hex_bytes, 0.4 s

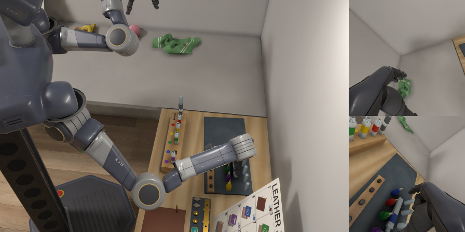R 227 979 730, 14 99 -1, 11 -1 99, 72, tips 15 -12 123, 15 105 123, 6 44 74, -10 41 66, -21 39 60. L -125 660 1224, 0 100 0, -91 0 -40, 96, tips 15 12 123, 21 -106 124, 4 -106 125, -13 -107 122, -28 -104 102. Base. Camera 1041, 0 72 69, 100 0 0

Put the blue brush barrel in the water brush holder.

80D80389B8088047D83F9800800800800800800800800800800800800800800800800800800800800800000800800800800800800800800800800800800800800800800800800
